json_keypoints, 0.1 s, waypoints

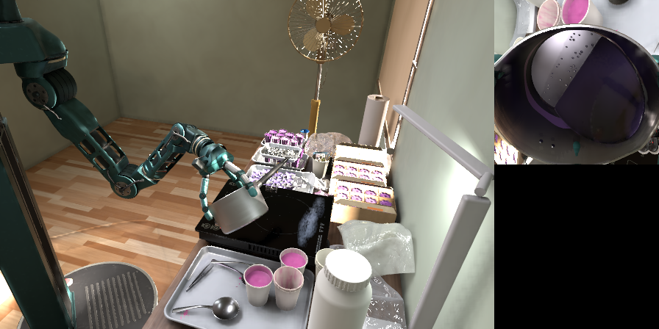R 452 -423 175, 20 -66 -72, -23 68 -69, 138, tips 0 -80 152, 68 39 153, -64 37 153. Camera 145 -1061 687, 41 77 -50, 89 -46 1
{"arm": {"points": [427.2, -343.7, 261.2, 470.1, -477.2, 229.3, 433.3, -368.8, 119.8], "thumb": [0.0, -79.9, 152.3], "index": [68.1, 39.3, 152.7], "middle": [-64.1, 37.0, 153.5]}}

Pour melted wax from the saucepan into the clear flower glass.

{"arm": {"points": [425.1, -339.7, 261.7, 466.8, -469.2, 229.4, 434.8, -374.2, 126.6], "thumb": [-1.0, -52.2, 156.5], "index": [34.1, 21.3, 157.7], "middle": [-30.1, 14.0, 155.5]}}
